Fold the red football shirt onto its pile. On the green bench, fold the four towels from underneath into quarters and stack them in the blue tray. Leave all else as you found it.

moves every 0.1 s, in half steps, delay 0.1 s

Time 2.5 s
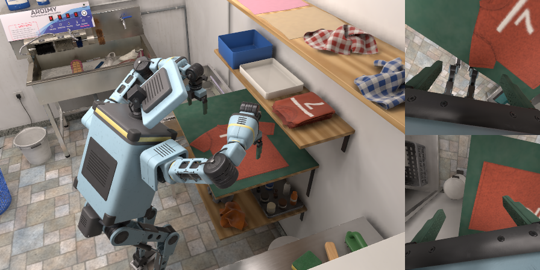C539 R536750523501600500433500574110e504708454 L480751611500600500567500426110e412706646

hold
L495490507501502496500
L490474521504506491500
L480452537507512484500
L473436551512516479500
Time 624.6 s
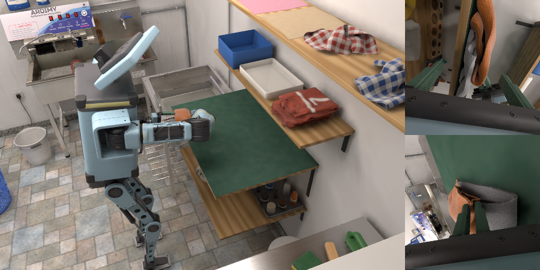C539 R470792638476561575518579442005e483721529 L442794640593521529520402506108e323774661

R500502500500500500497
hold
R500500500
hold
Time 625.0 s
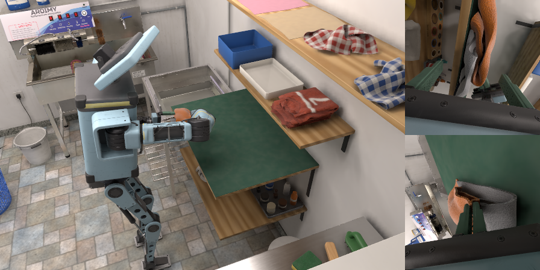C539 R470792638476561575518579442004e483721529 L442794640593521529520402506108e323774661

R500500500500500500507
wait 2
R502496498
R503492493
R503488487
R504488483
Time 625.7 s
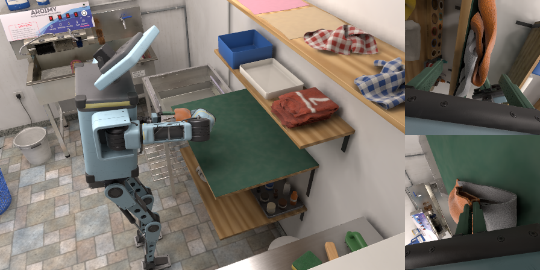C539 R470791638476561575518579442004e484720529 L442794640593521529520402506108e323774661

R506488480
R507490478
R507492478
R506496480
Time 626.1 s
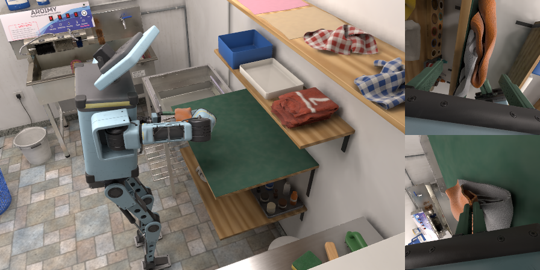C539 R471789634476561575519579442004e485718525 L442794640593521529520402506108e323774661

R506498482
R505502485
R504502491
hold
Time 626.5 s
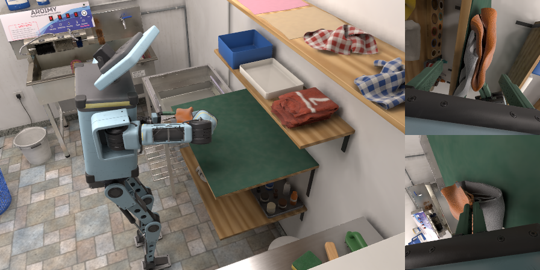C539 R473788630476561575518579442004e486718521 L442794640593521529520402506108e323774661

hold
R500500500500500500490
R497504505
R496506511
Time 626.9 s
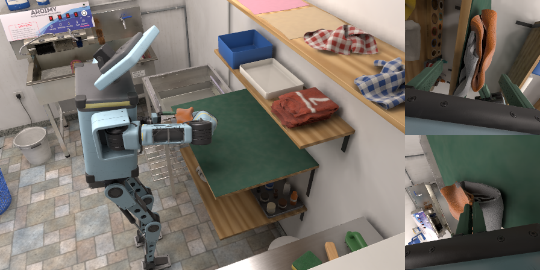C539 R473788629476561575519579442004e486718520 L442794640593521529520402506108e323774661

R497508513
R496504511500500500512
R496498509
R498492509500500500519
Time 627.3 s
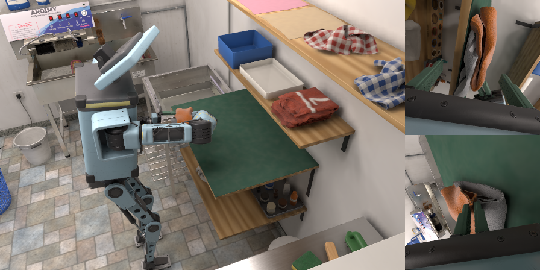C539 R472790632476562575519579441015e485719523 L442794640593521529520402506108e323774661

R498490509
R497488507500500500503
R501480496
R506470482500502500505
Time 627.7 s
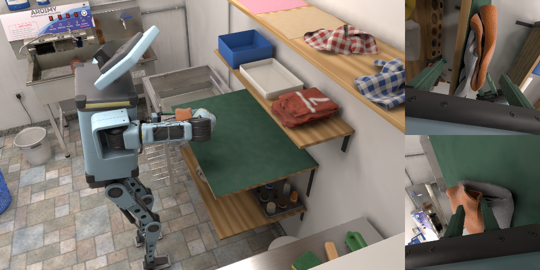C539 R471787633476562575519579441031e485717524 L442794640593521529520402506108e323774661

R521464465498504500500
R532464450498506500504
R539464444498508498500
R540468442496510499504
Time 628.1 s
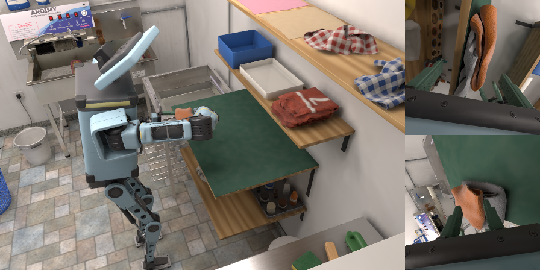C539 R477780625479562575517578440040e486710517 L442794640593521529520402506108e323774661

R544470441496510499500
R546472440496510499504
R546474440496510499500
R545474443496510501500
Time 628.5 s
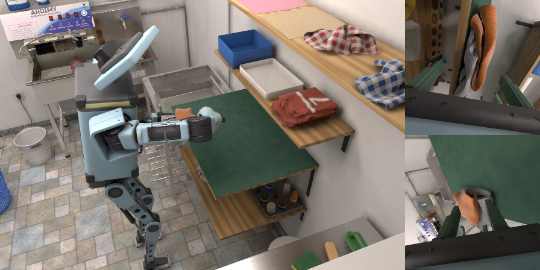C539 R486773612486565575513576436048e486701505 L442794640593521529520402506108e323774661

R537478453496510501500
R527484467496506499500
R515492484498504498500
R503498495500502500503
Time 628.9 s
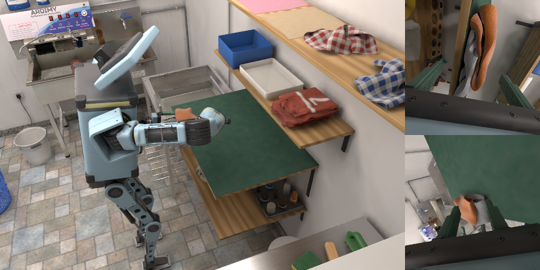C539 R493769603490567574509574434048e485697496 L442794640593521529520402506108e323774661

hold
R500500500
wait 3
B496500500
B483500500
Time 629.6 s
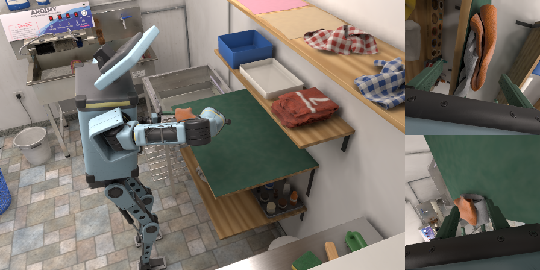C539 R493769603491567574509574434051e484696495 L442794640593521529520402506108e323774661

B467500499
B457500499
B456500499
B464500500
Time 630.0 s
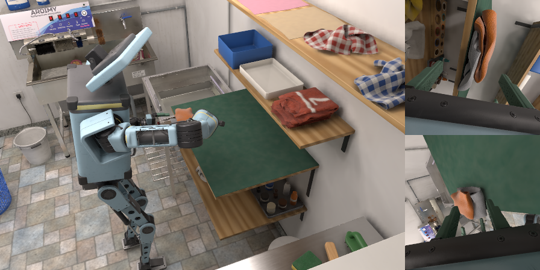C539 R482769599490567574508574434051e473697491 L431794636593521529520402506108e312774658

B480500500
hold
hold
hold
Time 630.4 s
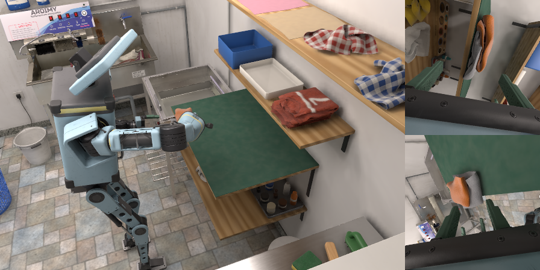C539 R471769596491567574509574434051e463696488 L420793633593520529519402506108e302774654

hold
hold
hold
hold
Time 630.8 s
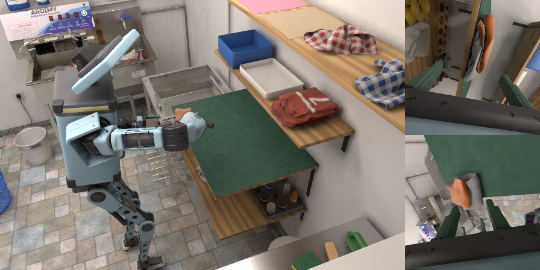C539 R472769596491567574508574434051e464696489 L421794633593521529520402506108e303774655

hold
hold
L500500500500502500496
L504496507504506501500e495494507
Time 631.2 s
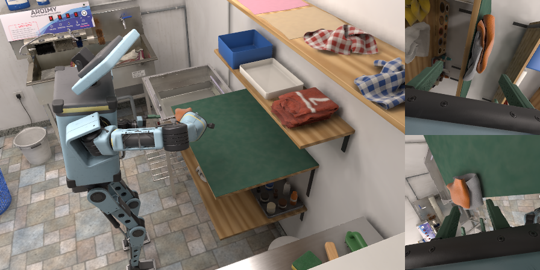C539 R473769596491567574508574434051e464696489 L421794633593521529520402506108e303774655

L506492519511512502489e489486515
L510488526515522505500e488474536
L512484534520530506491e493464553
L513482538520532508500e496456564
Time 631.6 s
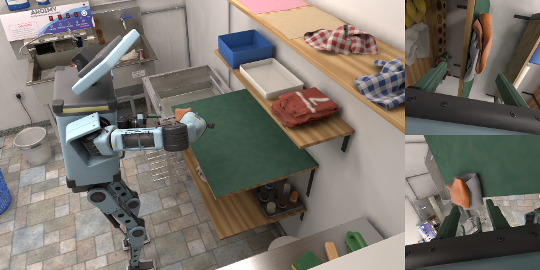C539 R473769596491567574508574434051e464696489 L423792637595521521522402497094e301771659

L512484536522530507494e505454567
L513480532524530505500e510454563
L512482528526528504500
L510482524527526502500
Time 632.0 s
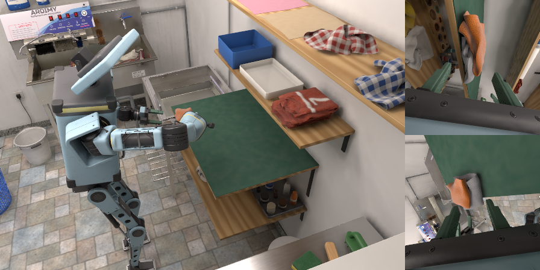C539 R473769596491567574508574434051e463696488 L426788645597523502523406476079e302761673

L510478524529524500497
L509480523531522499500
L510480518531520499500
L510480516531522501500
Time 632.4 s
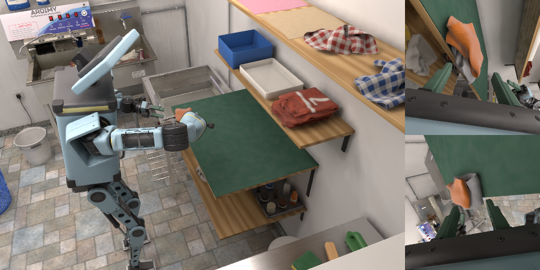C539 R473769596491567574508574434051e464696489 L428784650596525490517414453076e307749686

L508482519533522501496
L508482519533522499500
L506482519531522499500
L506482519531522499500
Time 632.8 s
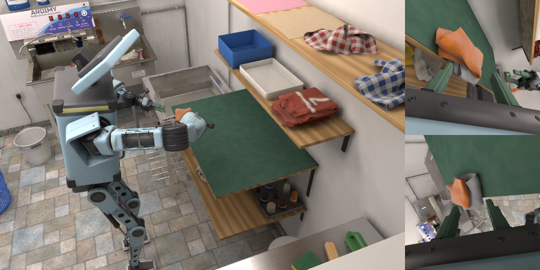C539 R473769596491567574508574434051e464696489 L430780654594528480507428431072e313737696

L508484519531522499500
L508484517530522497500
L508486517530522495497
L508490517529522493500
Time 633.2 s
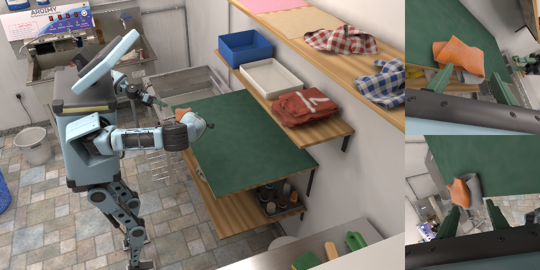C539 R473769596491567574508574434051e464696489 L431776658590533471494445417072e317726701

L507490515528522490500
L507492515528522490500
L507492515528524490500e489532488
L507492515528524490500
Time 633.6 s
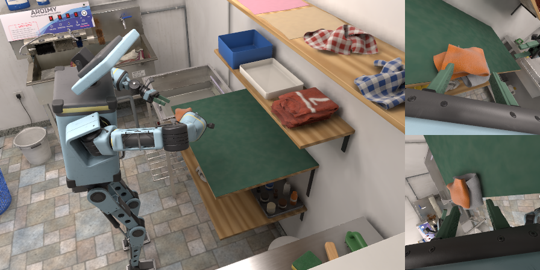C539 R473769596491567574508574434051e464696489 L433774662587534464476465409069e316726700

L507492515528522490500
L509492514528524490500
L509494514528524490500
L507494515528522490500
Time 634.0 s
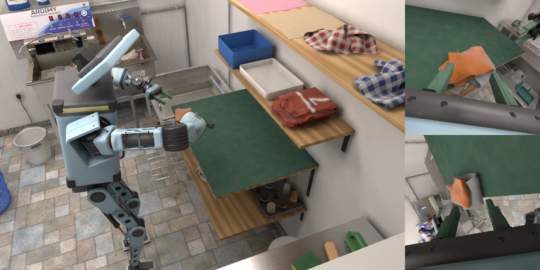C539 R473769596491567574508574434051e464696489 L435772665582536456457487411069e315733698

L505492515528522490500
L507492515528524490500
L507494515528524490500
L507496515528522490500
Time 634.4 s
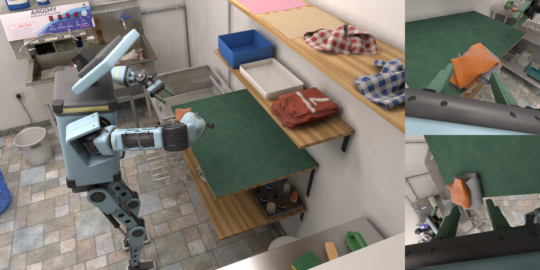C539 R473769596491567574508574434051e464696489 L436770668577540450442510419069e318736698

L507496515528522490500
L509496512526524488500
L508496510524526486500
L508498510521526485500
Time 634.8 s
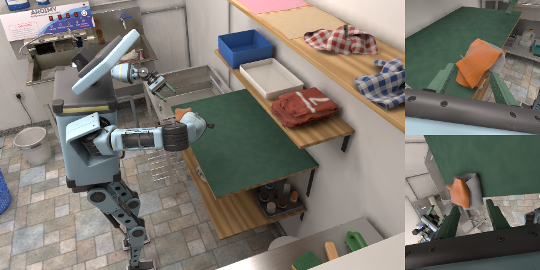C539 R473769596491567574508574434051e464696489 L438769671571545445430531435069e322738699

L510500510521526483500
L510502508518528482500
L510502508518528482500
L510500510518526482500
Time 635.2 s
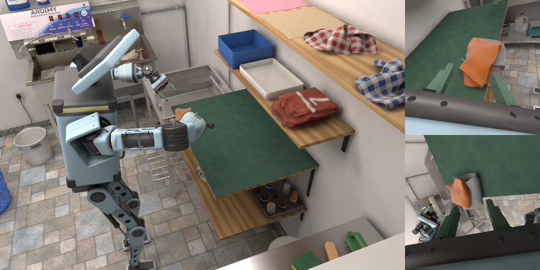C539 R473769596491567574508574434051e464696489 L440769673564545438424549456069e328743698

L510500510520526481500
L508502508521528483500
L508502508521528483500
L510502510521526483500
